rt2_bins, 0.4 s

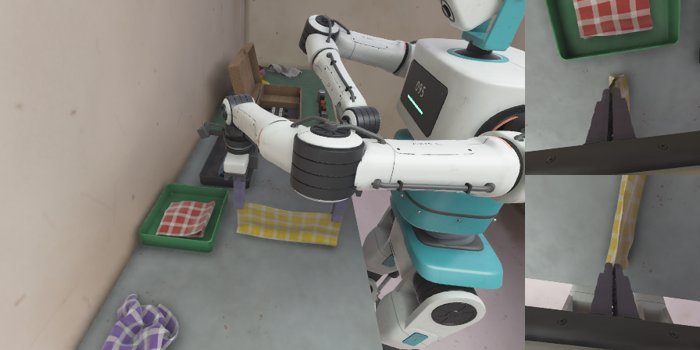R 263 55 110, 0 0 -100, 1 -100 0, 3. L 513 46 111, 0 0 -100, 1 -100 0, 3. Base. Camera 408 623 624, 7 -81 -58, -99 -12 4

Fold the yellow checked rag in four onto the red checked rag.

0 128 141 126 128 128 128 255 128 142 126 128 128 128 255 128 128 128
